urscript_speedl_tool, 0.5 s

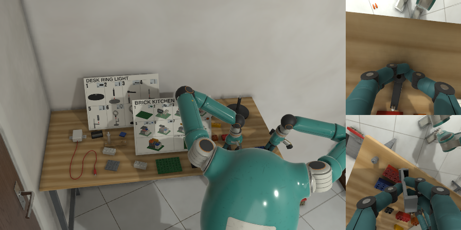R 537 1307 1207, -16 98 13, -69 -2 -72, 0, tips 0 -7 145, 12 8 146, -12 9 146. L 359 1391 1257, 0 100 -1, -98 0 -20, 3, tips 0 10 143, 12 2 140, -12 -22 148. Base. Camera 1416, 2 67 75, 100 -3 0

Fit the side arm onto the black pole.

speedl(in_tool([0.000, 0.000, 0.001, 0.00, 0.00, 0.00]), a=5) # right
rq_move(255) # right
set_thumb([0.000, 0.000, 0.000]) # right
set_index([0.000, 0.000, 0.000]) # right
set_middle([0.000, 0.000, 0.000]) # right
speedl(in_tool([-0.001, -0.001, -0.036, 0.00, 0.00, 0.00]), a=5) # left
rq_move(255) # left
set_thumb([0.000, 0.012, 0.008]) # left
set_index([0.000, -0.013, 0.005]) # left
set_middle([0.000, -0.008, 0.006]) # left
set_base([0.000, 0.000, 0.000])
